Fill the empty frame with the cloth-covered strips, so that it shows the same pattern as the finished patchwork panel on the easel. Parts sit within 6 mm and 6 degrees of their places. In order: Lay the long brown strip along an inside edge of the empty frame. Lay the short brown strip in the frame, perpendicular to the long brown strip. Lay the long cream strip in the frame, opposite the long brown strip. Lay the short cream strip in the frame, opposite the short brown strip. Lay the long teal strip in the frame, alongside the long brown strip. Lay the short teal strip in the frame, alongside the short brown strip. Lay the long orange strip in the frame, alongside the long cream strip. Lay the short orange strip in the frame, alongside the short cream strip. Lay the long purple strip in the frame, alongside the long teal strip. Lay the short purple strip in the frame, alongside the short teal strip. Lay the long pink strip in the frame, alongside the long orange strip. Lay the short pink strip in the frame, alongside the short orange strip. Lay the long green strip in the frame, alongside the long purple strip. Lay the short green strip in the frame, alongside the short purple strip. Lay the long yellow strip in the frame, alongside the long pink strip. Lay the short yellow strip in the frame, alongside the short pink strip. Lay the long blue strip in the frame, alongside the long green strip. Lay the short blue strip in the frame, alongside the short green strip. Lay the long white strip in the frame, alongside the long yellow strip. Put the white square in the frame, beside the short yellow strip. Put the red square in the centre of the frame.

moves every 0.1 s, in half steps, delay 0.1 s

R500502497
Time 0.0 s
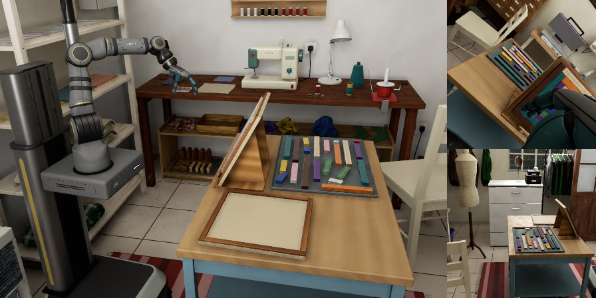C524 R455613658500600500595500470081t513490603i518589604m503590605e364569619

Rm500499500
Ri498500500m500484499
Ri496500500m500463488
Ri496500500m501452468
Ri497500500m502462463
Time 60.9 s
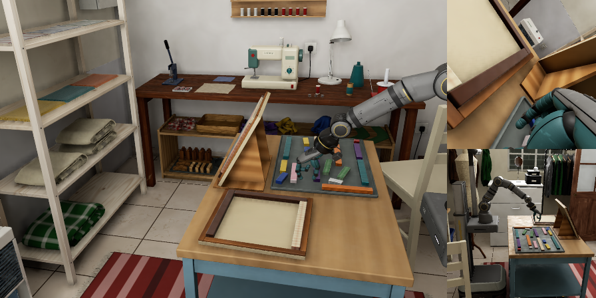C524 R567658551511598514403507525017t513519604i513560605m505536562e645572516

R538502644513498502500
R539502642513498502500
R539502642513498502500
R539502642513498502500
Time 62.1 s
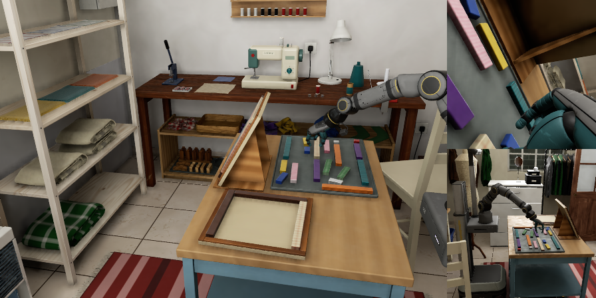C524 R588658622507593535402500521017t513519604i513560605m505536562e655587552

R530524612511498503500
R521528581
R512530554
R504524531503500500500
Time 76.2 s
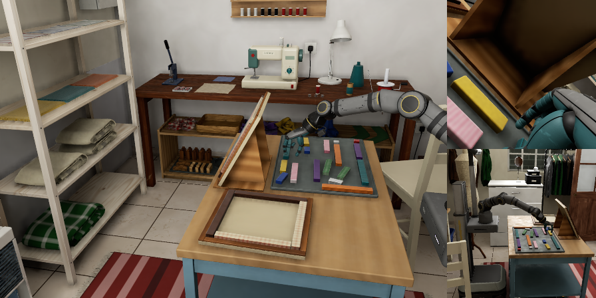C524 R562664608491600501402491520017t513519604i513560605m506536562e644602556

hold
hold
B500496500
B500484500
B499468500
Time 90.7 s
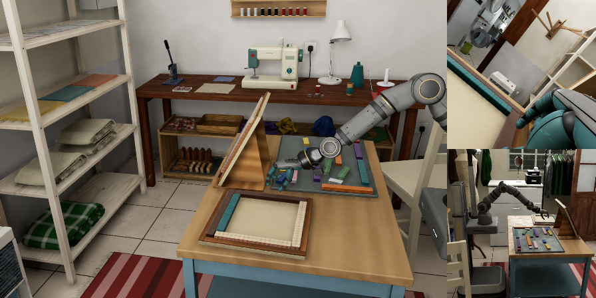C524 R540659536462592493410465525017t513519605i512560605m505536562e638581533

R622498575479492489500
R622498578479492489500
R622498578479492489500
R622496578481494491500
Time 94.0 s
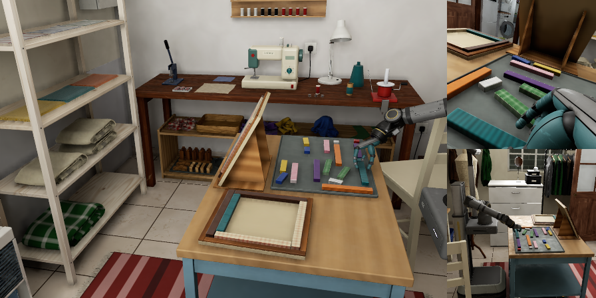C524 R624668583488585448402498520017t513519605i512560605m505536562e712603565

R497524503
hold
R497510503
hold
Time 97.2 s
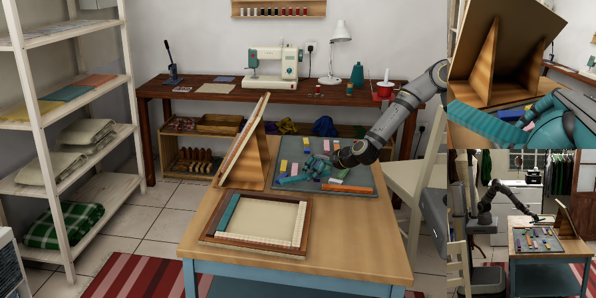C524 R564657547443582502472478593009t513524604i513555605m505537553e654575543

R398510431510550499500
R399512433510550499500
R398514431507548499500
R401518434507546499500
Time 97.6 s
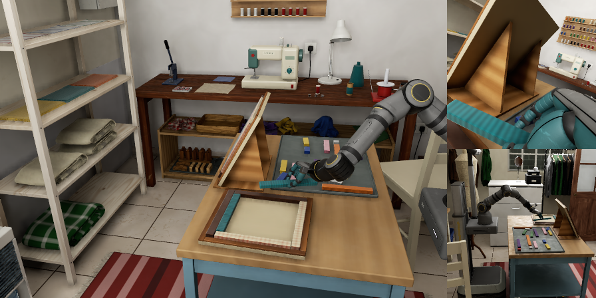C524 R548658538447582522498473596009t513524604i513555605m505537553e633589538

R406522440507544499500
R423526452507534499500t502513497m500501499
R443530465506524500500
R463524480504514502500
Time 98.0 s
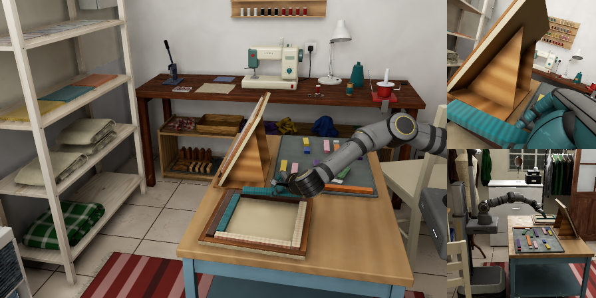C524 R535661529454581537520469593010t513524604i513555605m505538553e618609521

hold
hold
hold
R489504500
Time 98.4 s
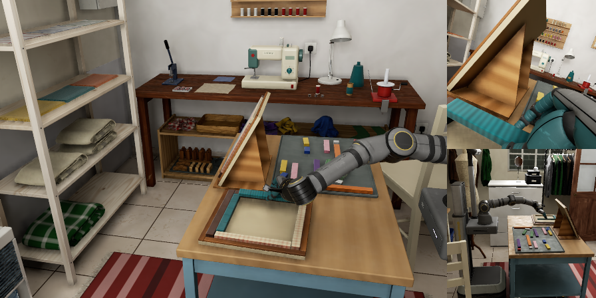C524 R532663528456580540524468592010t514524604i513555605m505538552e615617513

hold
R489506500
R490510498501500504500
R490514498503500506500
R492516497
R493516498
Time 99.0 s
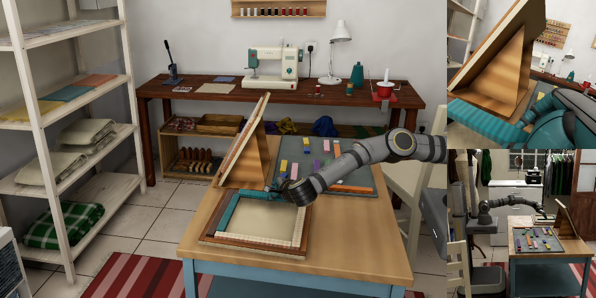C524 R532663527454579541525467591010t514524604i513555605m505538552e615617514

R496512498
R496512498
R494516500497500497500
R490522498497500494500
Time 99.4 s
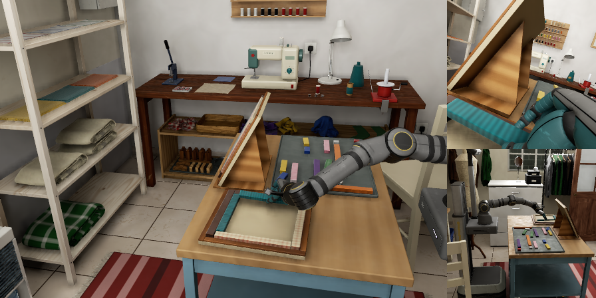C524 R533665527453578541525467591010t514524604i513555605m505538552e615618514

R486522499496500493500
R486520499497500494500t501507498i501493498
Rt500501500i500499500
Rt500499500i500501500
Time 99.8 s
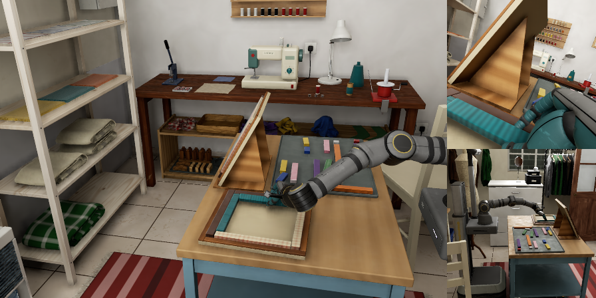C524 R533667527455580540524468591010t514524604i513555605m505538552e615620513

Rt500498500i500502500
Rt500498500i500502500
Rt500497500i500502500
Rt500495500i500502500
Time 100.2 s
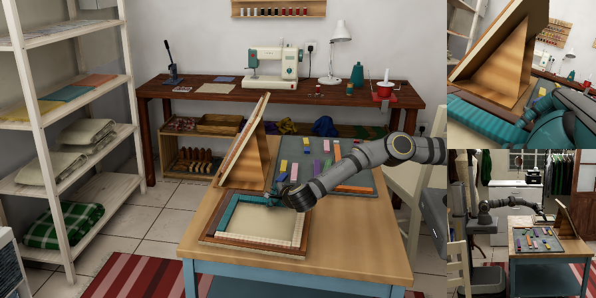C524 R533668527456580540524468592013t514523604i513558605m505538552e615620513

hold
Rt499495500
Rt499495500
R489504500
R487500501
R487496507t499496501
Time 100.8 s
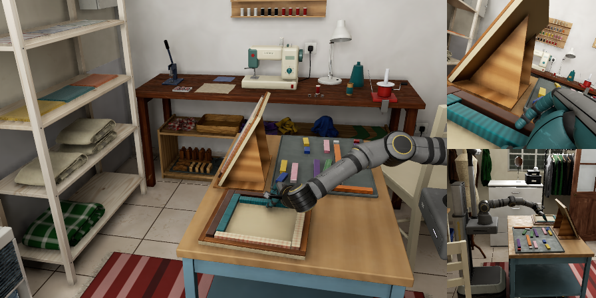C524 R533668527456580540524468592017t514519604i513559605m505538552e615620513

R491498517
R495500524499502499500t500500501m500499503
R496504525t500502500m500500505
R495504518m500500505
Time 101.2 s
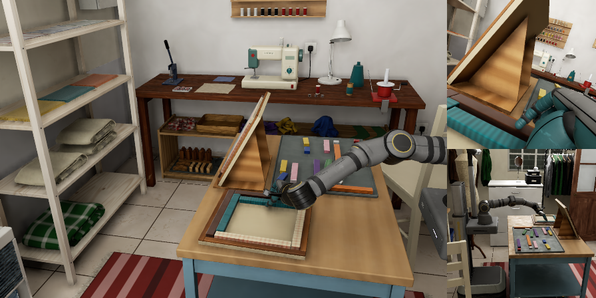C524 R533667530456581540524468592020t513516605i513559605m505538554e615618515

R494504511m500499505
R493504504500500500500
hold
R490504501t500502500
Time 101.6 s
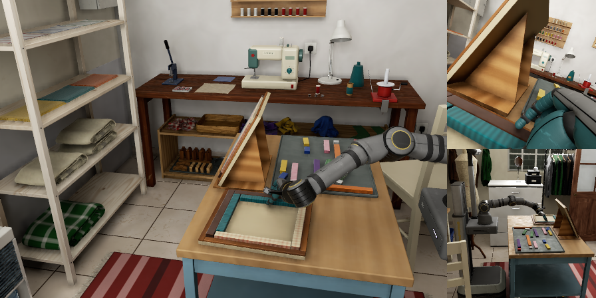C524 R533667532457581540524468591019t513517605i513560605m505537559e615618516

Rt499502500
Rt499503500
hold
Re508456500
Rt500504499e510448490
Rt499504499e510446485
R489504497
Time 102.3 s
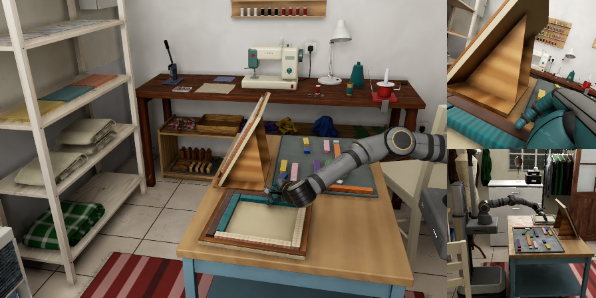C524 R533667532456580540524467591018t513517605i513560605m505537560e615617515

R486500488e509460483
R489488488499498499500
R492472494499496499500
R511460520497486494500t500499500m500500501
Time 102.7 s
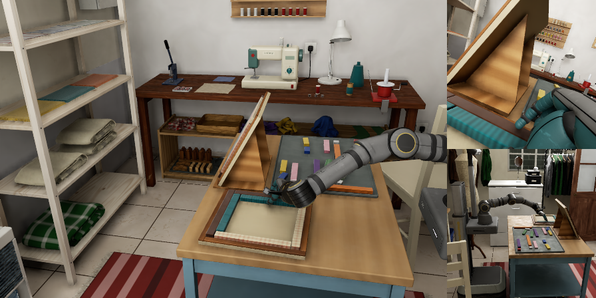C524 R533666531456581540524467591015t512520604i513560605m505537560e616615511

R531456548495476491500m500500502
R554464573492466488500
R569476589489460485500m500500502
R577488595489456483500
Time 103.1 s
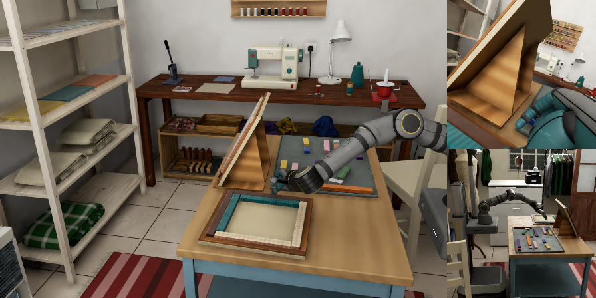C524 R537659536455583534513469594016t512519604i513560605m505536561e621600519

R580498598491456481500
R580502598492456480500
R578504599494456481500
R578504599495456480500
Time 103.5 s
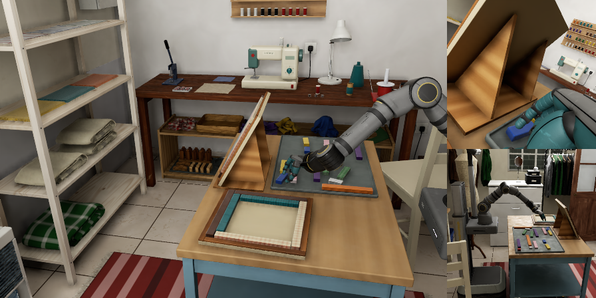C524 R550657551456588519487473595016t512519604i513560605m505536562e636583531

R578504599495456480500
R576502599495456480500
R573500599496454481500
R570496599499454482500
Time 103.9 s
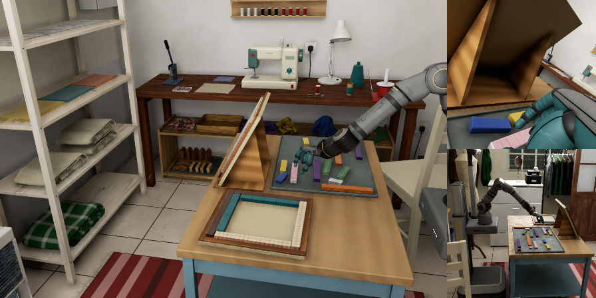C524 R563658566463592506461478589016t512519604i513560605m505536562e649574535

R570494599501454483500
R570496599501456483500
R571498600502456482500
R571498600505456482500
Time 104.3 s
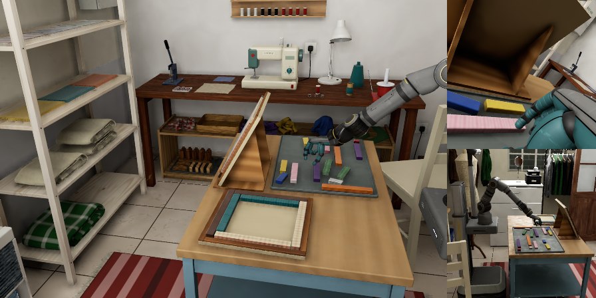C524 R576658582471596498438483576016t512519604i513560605m505536562e658571538

R571498600505456482500
R573498599506456483500
R576502599508456482500
R576504599509454483500
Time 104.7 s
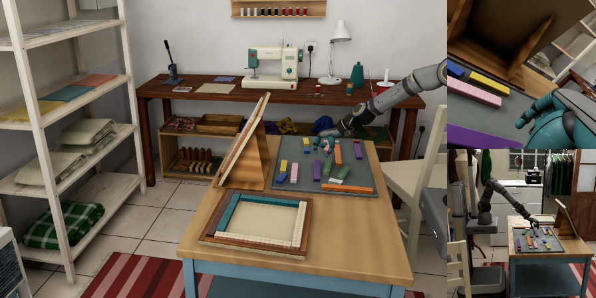C524 R590658597482598495419488558016t512519604i513560605m505536562e665573546

R576508599510454485500
R573514593509458486500
R566522586510460488500
R551528567509468489500
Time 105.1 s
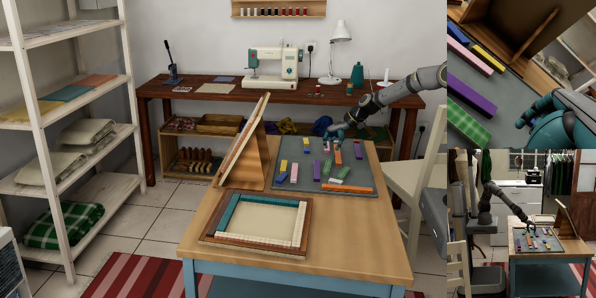C524 R604659614493600498406494533016t512519604i513560605m505536562e671579557

R535530547507476493500
R517524528
hold
R500508506501498499500
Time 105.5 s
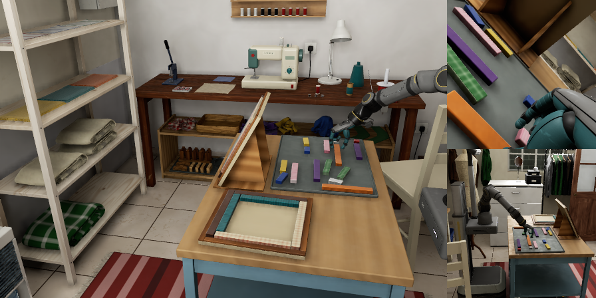C524 R610663621497600501402497520016t512519604i513560605m505536562e673583561

hold
hold
hold
R496514501499500499500
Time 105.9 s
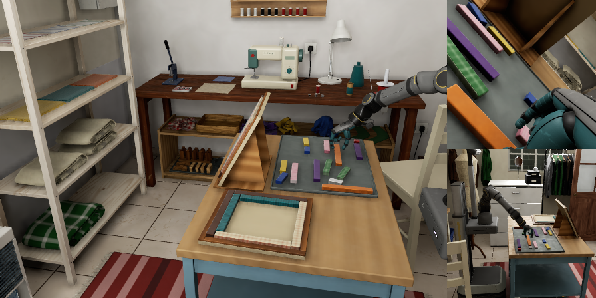C524 R611663621497600501402497519016t512519604i513560605m505536562e673584562

R496526501
R496534501
R497534503
R497530503
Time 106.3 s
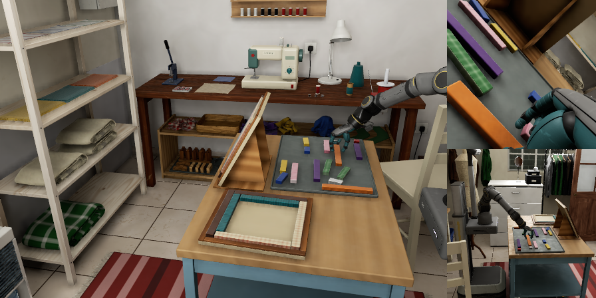C524 R611667621498600501402498519016t512519604i513560605m505536562e672585563

R497524503
R497516503
hold
hold
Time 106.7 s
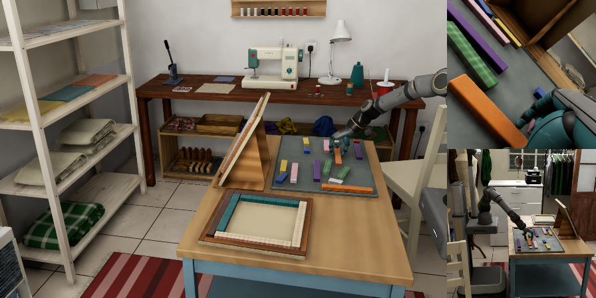C524 R611670621498600501402498519016t512519604i513560605m505536562e672586564

Rt500502500i499497500
Rt501504500i500495500
Ri500495500
Rt500504501i500495500
Rt500499500i500498499
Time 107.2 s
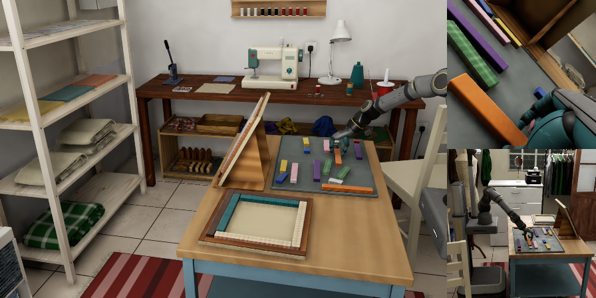C524 R611670621498600501402498519012t513522604i513556606m505536562e672587564

Rt500504499i500494498m500500499
Rt501510497i502489497m500500497
Rt501514496i502487496
R497500503m500500497
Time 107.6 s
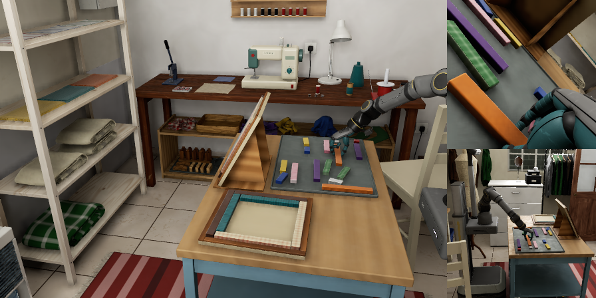C524 R611670621498600501402498519011t513522604i513554605m505536561e672587564

R497490503t501514496m500500497
R496476501
R489458491499500499500m500500497
R481444474499500496500
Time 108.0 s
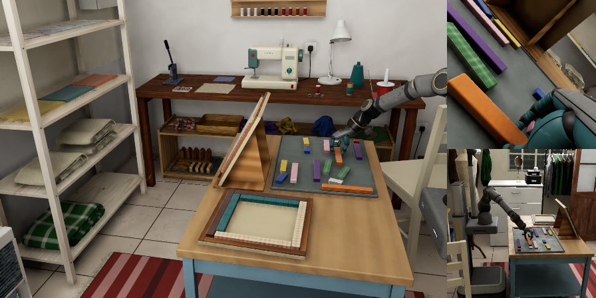C524 R611669621498600501402498519010t513523604i513554605m506537558e672586564

R464446443497502494500
R448454417499502493500m500500498
R435472394497502491500
R429484386497502491500
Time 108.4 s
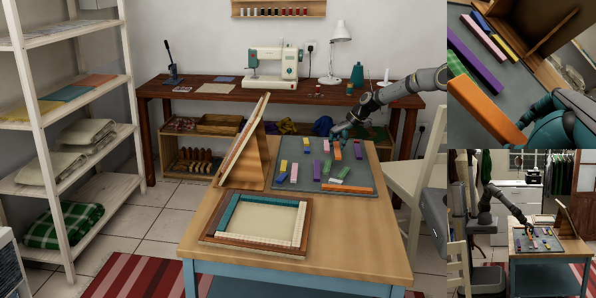C524 R607660614500600500402500520010t512523604i513554605m506537555e670579557

R427494380497502491500m500501498
R427500380497502491500
R425502378496502490500
R424502377496502490500
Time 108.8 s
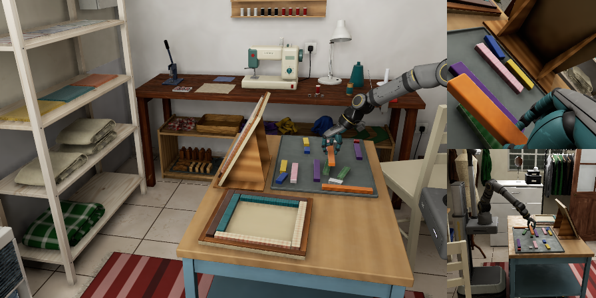C524 R596658594505600499402505521010t512523604i513554605m506537553e665573547

R425502375496502490500
R425500375497500491500
R427500377497500491500
R425500378497502491500
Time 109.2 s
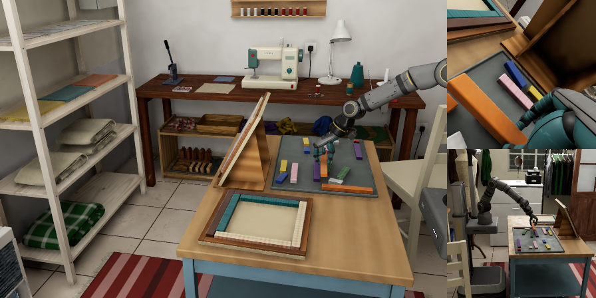C524 R584658574510599498403511522010t512523604i513554605m506538553e658571538

R425502375497502491500
R425502375497502491500
R425502375497502491500
R425502375496502493500
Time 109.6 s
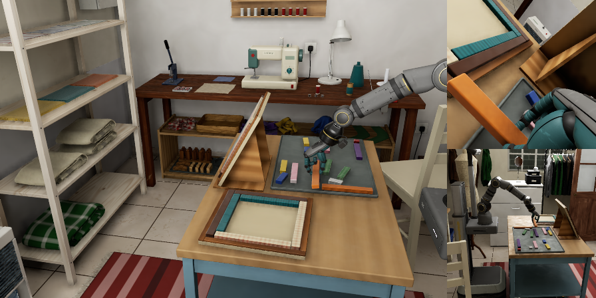C524 R573658554516599497404516523010t512523604i513554605m506538553e651571531

R425502375497502491500
R427502377497502491500
R425502375497502491500
R425504378499502493500
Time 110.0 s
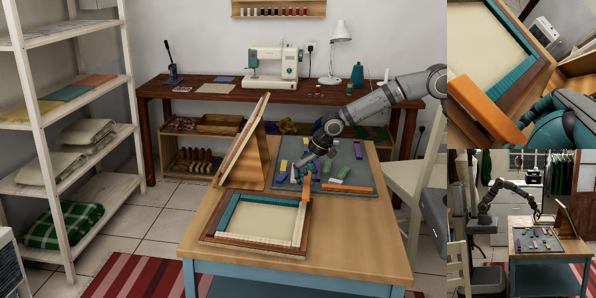C524 R562658534520598495405521523010t512523604i513554605m506538553e643575524

R425506378499502493500
R428508381499502493500
R432512391497502494500
R441518407497500494500
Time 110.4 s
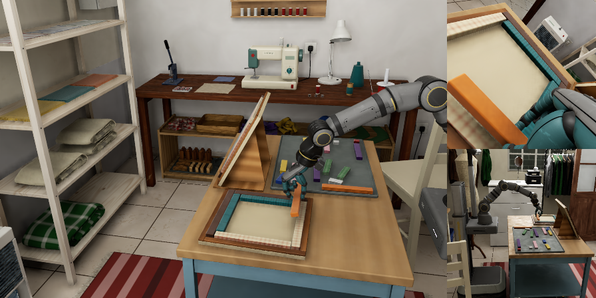C524 R551659515525597494406526525010t512523604i513554605m506538553e633582517

R455522430
R468524453
R480518475499500499500
hold
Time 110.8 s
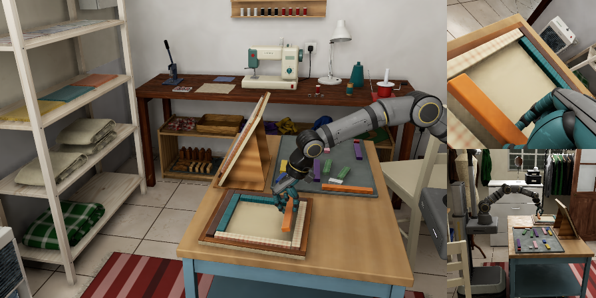C524 R544661502527596493407528524010t512523604i513554605m506538553e626590511

R490504498
hold
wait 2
R491506503504502499500
R491508503507504499500
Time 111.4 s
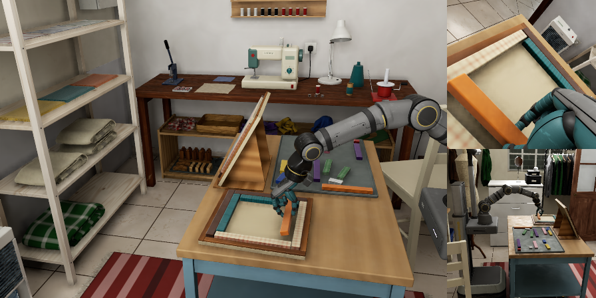C524 R543663500528596493407529524010t512523604i513554605m506538553e625592511

R491512503507502499500
R493512501
R492512500503500500500
R490510495
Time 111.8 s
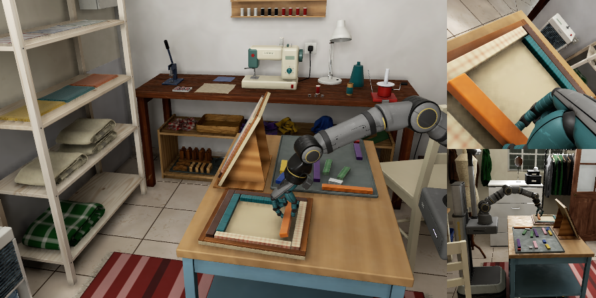C524 R543664501528596495408528526010t512523604i513554605m506538553e625593510

R490514495500500500500
R493518498496500501500
R494520503493500501500
R494518505493500501500t502510498i501491498
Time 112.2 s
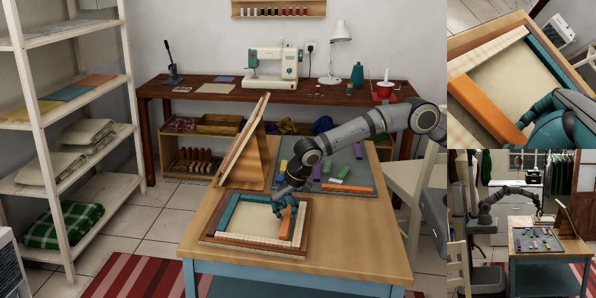C524 R542666500528596495408528527010t512523604i513554605m506538553e624593509

R494514505t500503499i500497499
Rt500499500i500501500
Ri500501500
Rt500498500i501502500
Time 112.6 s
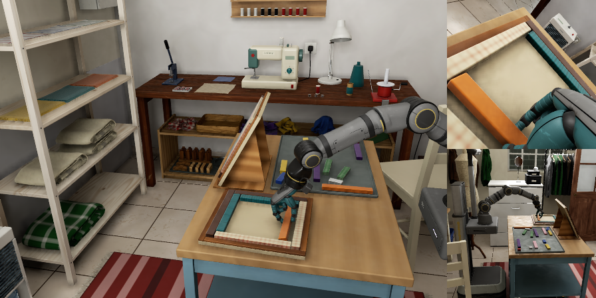C524 R543668500527596493408528526012t513522604i513555605m506538553e624593511

Rt500498500i500502500
Rt500497500i500502500
Rt500498500i500502500m500500501
Ri500502500m500499505
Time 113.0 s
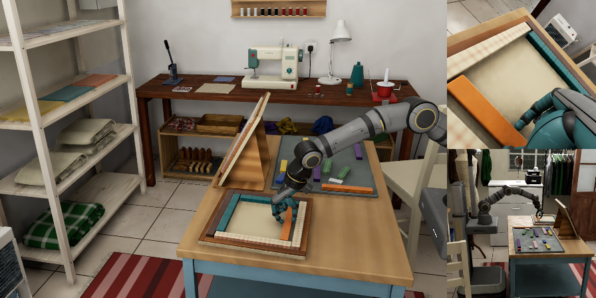C524 R543668500527596493408528526015t512520604i513558605m506538553e624593511

Ri500502500m500500505
Rm500500505
R494498500m500500504
R497496500
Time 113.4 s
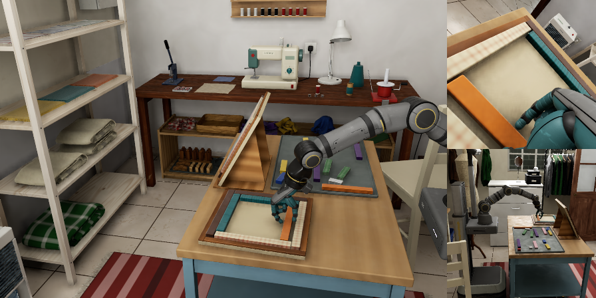C524 R543668500527596493408528526017t512519604i513559605m506537558e624593511

R506496497
R514498495m500500502
R517500495
R516502496
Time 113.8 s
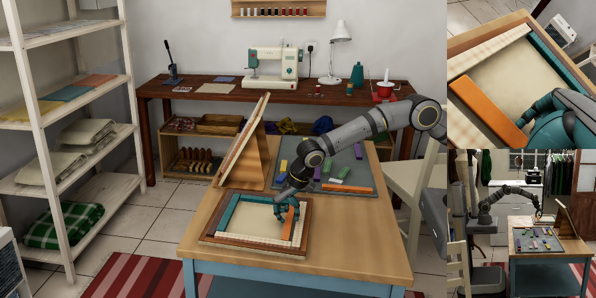C524 R545667500527596493408528526017t512519604i513560605m506537561e625592510

hold
hold
hold
hold
R487500501499500499500
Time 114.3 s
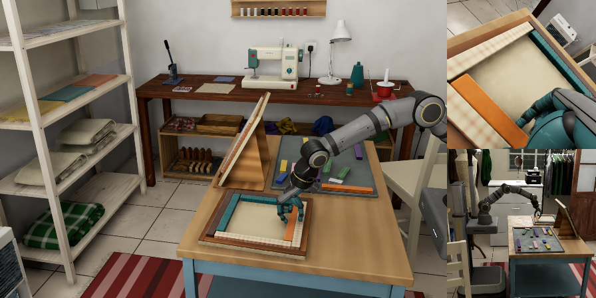C524 R547667499527596493408528526017t512519604i513561605m506537562e627589510

R481496504
R481484504499498499500
R490470507501494499500
R508462514506480503500
